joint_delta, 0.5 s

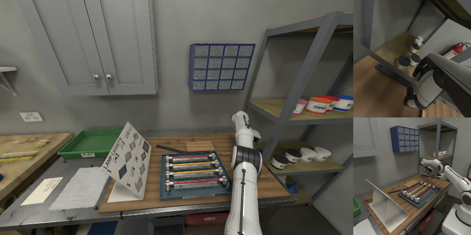R joints 28 61 36 -57 79 49, 739 -483 40, 1 0 -100, 0 -100 0, 24, tips 24 35 155, 24 99 156, 9 62 106, -14 57 94, -30 55 85. Torso joints 435. Base. Head -5 28. Camera 34 147 681, 88 -7 -46, -8 -100 0

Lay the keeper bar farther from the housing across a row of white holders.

R499512492500497504494t500504500i500497500m500499500r500500500l500500500 B500500500
